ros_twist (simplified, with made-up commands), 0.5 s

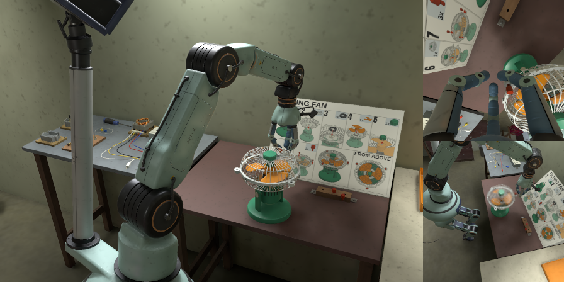R 528 -34 174, -3 0 -100, -98 -21 3, 17, tips 0 -17 146, 14 8 146, -15 8 146. Base. Camera -505 -633 797, 66 60 -45, 65 -76 -5

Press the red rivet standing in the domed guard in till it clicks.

twist: {linear: {x: -0.002, y: 0.001, z: -0.131}, angular: {x: 0.00, y: 0.00, z: 0.00}}
gripper: {position: 0.017}
thumb: {thumb_x: 0.000, thumb_y: 0.000, thumb_z: 0.000}
index: {index_x: 0.000, index_y: 0.000, index_z: 0.000}
middle: {middle_x: 0.000, middle_y: 0.000, middle_z: 0.000}
cmd_vel: {linear: {x: 0.000, y: 0.000}, angular: {z: 0.000}}
